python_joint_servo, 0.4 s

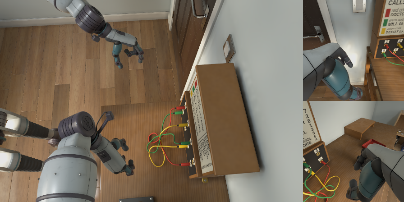R joints 107 35 -109 130 -128 103 -7, 576 -85 208, 38 22 -90, 38 -92 -7, 18, tips 24 31 133, 25 85 135, 8 54 93. L joints 63 87 -68 131 44 -45 92, 555 330 191, 15 -43 -89, -94 -34 1, 47, tips 22 -12 153, 21 -104 154, 9 -54 93. Torso joints 546. Base. Camera 649 -205 1078, 1 37 -93, 100 3 2
right.servo_j([1.874, 0.616, -1.905, 2.273, -2.226, 1.789, -0.116])
right.gripper.move(0.018)
right.move_thumb(0.024, 0.031, 0.133)
right.move_index(0.025, 0.085, 0.135)
right.move_middle(0.008, 0.054, 0.093)
left.servo_j([1.099, 1.513, -1.180, 2.295, 0.761, -0.790, 1.599])
left.gripper.move(0.047)
left.move_thumb(0.022, -0.012, 0.153)
left.move_index(0.021, -0.104, 0.154)
left.move_middle(0.009, -0.054, 0.093)
torso.move(0.546)
base.move(0.000, 0.000, 0.000)

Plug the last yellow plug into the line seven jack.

finish()
